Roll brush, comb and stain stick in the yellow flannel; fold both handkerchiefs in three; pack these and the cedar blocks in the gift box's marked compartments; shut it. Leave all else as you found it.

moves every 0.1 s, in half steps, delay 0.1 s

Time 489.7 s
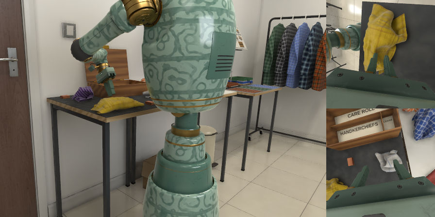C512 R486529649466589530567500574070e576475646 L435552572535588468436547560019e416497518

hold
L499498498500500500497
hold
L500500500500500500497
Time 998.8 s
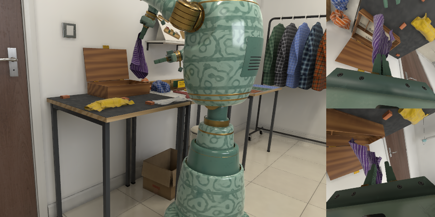C512 R484512647405528489511500401024e607516666 L464477654460591514468500405002e471425575

R460492497499512506500
R461496498500512504500
R464502499500508504500
R468504499499506503500
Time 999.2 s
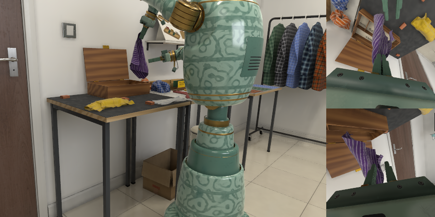C512 R475511646403524497503500400024e597523658 L464477654460591514468500405002e471425575

R474504500499504503500
R481502500501502502500
R489502497501502502500
R496500498500502500500
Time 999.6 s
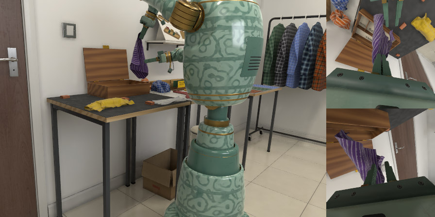C512 R470512646403522500500500400024e592525654 L464477654460591514468500405002e471425575

hold
hold
hold
R501504497500500500504
R500510493
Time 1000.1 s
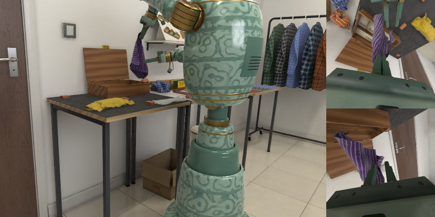C512 R470512646403522500500500400024e591526653 L464477654460591514468500405002e471425575

R500516488
R500520486
R500522486
R499522487
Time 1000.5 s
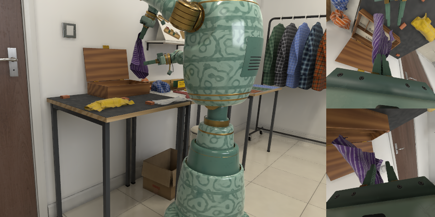C512 R470516644403522500500500400028e592527651 L464477654460591514468500405002e471425575

R493518488
R486516490
R481512496
R476506499
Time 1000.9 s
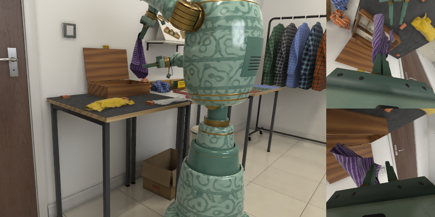C512 R468520641403523500500500400028e591529648 L464477654460591514468500405002e471425575

R474504500
R474504500
R476504503
R478502507
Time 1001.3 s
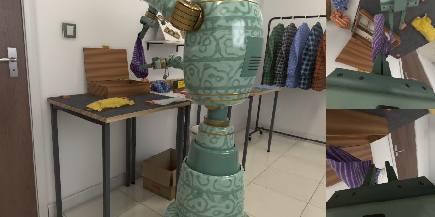C512 R462522641403523500500500400028e586528647 L464477654460591514468500405002e471425575

R487502513
R497498521
R497488518
R496480509
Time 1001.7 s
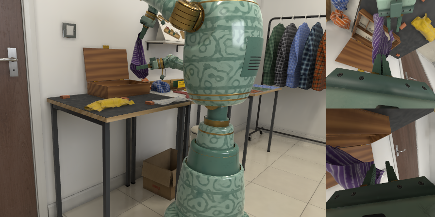C512 R459522644403523500500500400028e583527649 L464477654460591514468500405002e471425575

R497478502
R497480499
R497484499
R498490501
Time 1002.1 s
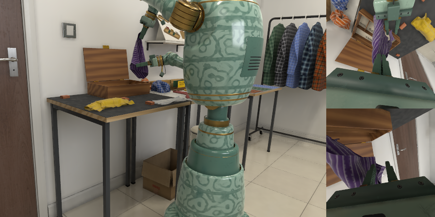C512 R458518646403523500500500400028e581525651 L464477654460591514468500405002e471425575

R500494500
hold
hold
hold
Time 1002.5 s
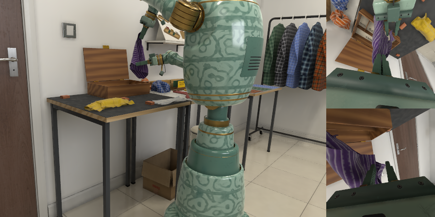C512 R458517646403523500500500400028e581525651 L464477654460591514468500405002e471425575

R497498499500500500497
R493498500
R491500501500500500497
R493500500
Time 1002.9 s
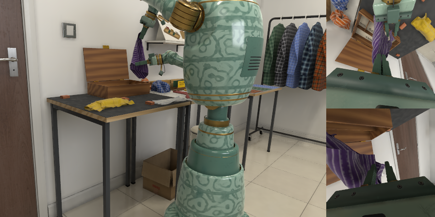C512 R457517646403523500500500400022e580525651 L464477654460591514468500405002e471425575

R496498500500500500497
R498500501
R498500501500500500497
hold
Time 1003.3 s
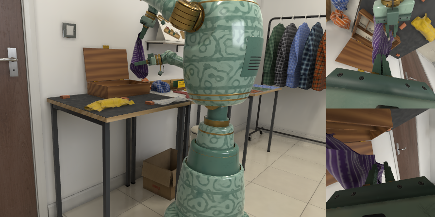C512 R456517646403523500500500400016e579525651 L464477654460591514468500405002e471425575

R502498499500500500497
hold
R500500500500500500497
R500500500
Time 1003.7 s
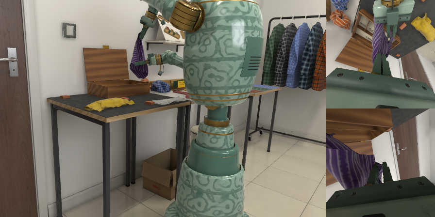C512 R456517646403523500500500400009e579524651 L464477654460591514468500405002e471425575

R502498499501500502497
R502498499
R500498500500500500497
hold
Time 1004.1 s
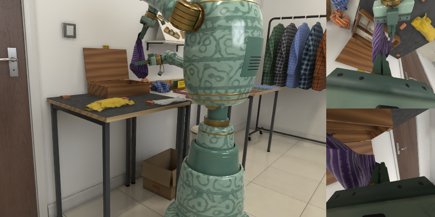C512 R456517646402522500500500400002e579525651 L464477654460591514468500405002e471425575

hold
R502500499
hold
R502500499500500500504
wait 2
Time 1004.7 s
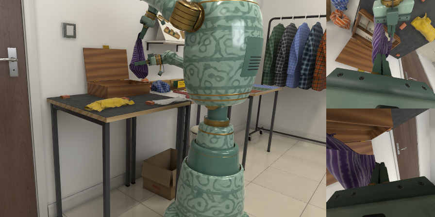C512 R456517646403522500500500400002e579524651 L464477654460591514468500405002e471425575

hold
hold
R500498500500500500526
hold
hold
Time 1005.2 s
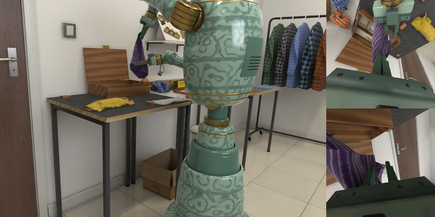C512 R456517646403522500500500400028e579524651 L464477654460591514468500405002e471425575

hold
R503498498
R515496498
R528492499
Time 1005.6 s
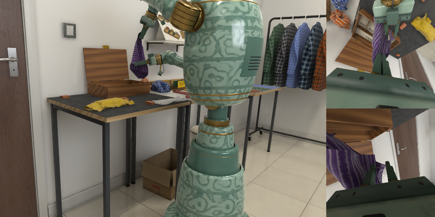C512 R456517646403522500500500400028e579524651 L464477654460591514468500405002e471425575

R544488498
R559488500
R568490502
R561494504
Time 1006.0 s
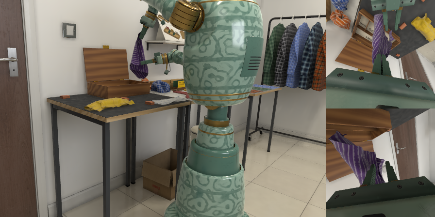C512 R467515647403522500500500400028e587526653 L464477654460591514468500405002e471425575

R534498502
R510498501
hold
hold
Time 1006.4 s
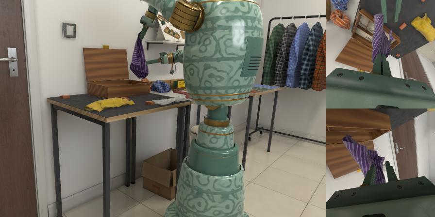C512 R473514647403522500500500400028e595525654 L464477654460591514468500405002e471425575

R501500497
hold
hold
hold
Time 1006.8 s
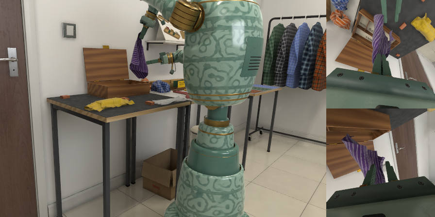C512 R473514647403522500500500400028e595526654 L464477654460591514468500405002e471425575

hold
hold
hold
R503500501 L499500498498506501500
R504502500 L499500498497514502500
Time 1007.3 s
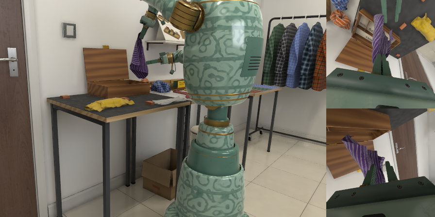C512 R473514647403522500500500400028e595526654 L464477654460591514467500406002e471425575

R508502497 L502500499494520502500
R510502496 L503500498494524502500
R508504497 L502500496494526502500
R508504497 L501500497492528503500
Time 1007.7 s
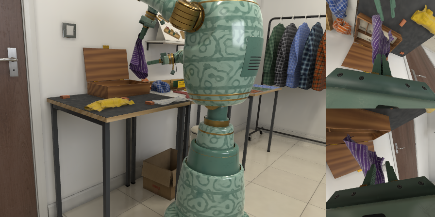C512 R475515647403522500500500400028e597526654 L464477654461591516452496412002e469426574

R510504496501500497500 L501500497492528503500
R510504496 L503502498492528503500
R510504496 L503502498492526503500
R508504497500502500500 L501500497494526502500
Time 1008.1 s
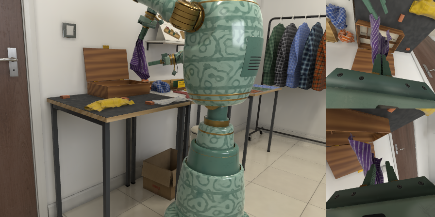C512 R477516646403523500500500400028e599526653 L464478653464591519435489425002e466428573

R508502497 L501500497494528502500
R508504495 L502502496492528503500
R510504496 L502502496492528503500
R509504499 L503500498494528502500
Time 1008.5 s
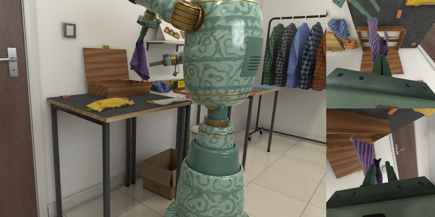C512 R479517646403524501499500400028e601527652 L464478653466592521421485441002e464430572

R508504497 L502500496494526502500
R508504495 L502502496492526503500
R510504496499500498500 L501500497492526505500
R510504496 L501500497493526507500
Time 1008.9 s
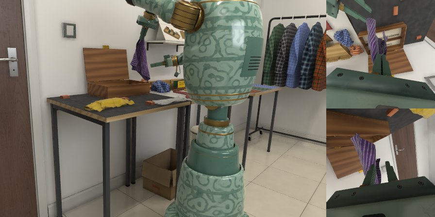C512 R481518645403524501499500400028e603527651 L465479652470592523410480460002e462432570

R510504496 L500500496494526509500
R508504497 L500500496494526509500
R508504497502502499500 L501500497494526509500
R510504496 L501500497494526509500
